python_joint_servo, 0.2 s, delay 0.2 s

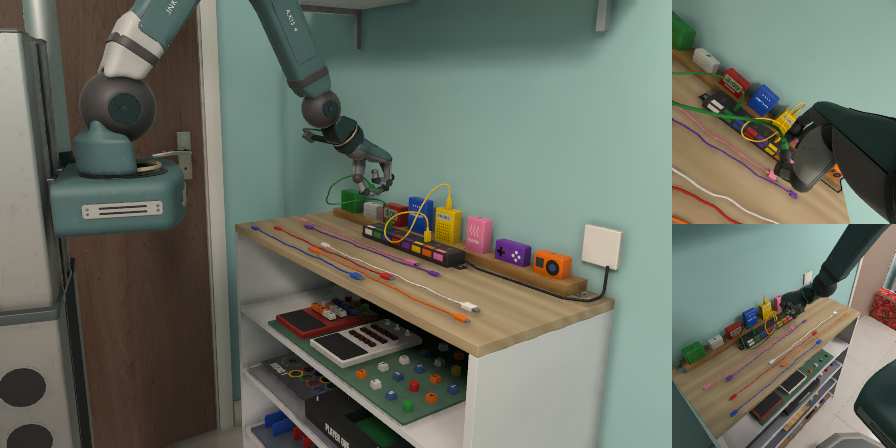R joints -12 25 129 -19 0, 557 117 138, 14 3 -99, 97 20 14, 0, tips 14 37 105, 19 56 108, 6 45 63. Torso joints 712. Base. Camera 89 -1000 376, 31 92 -24, 95 -32 1
arm.servo_j([-0.201, 0.433, 2.245, -0.326, -0.005])
arm.gripper.move(0.000)
arm.move_thumb(0.014, 0.037, 0.105)
arm.move_index(0.019, 0.056, 0.108)
arm.move_middle(0.006, 0.045, 0.063)
torso.move(0.712)
base.move(0.000, 0.000, 0.000)

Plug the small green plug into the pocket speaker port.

arm.servo_j([-0.018, 0.479, 2.169, -0.266, -0.151])
arm.move_thumb(0.021, 0.062, 0.088)
arm.move_index(0.024, 0.032, 0.090)
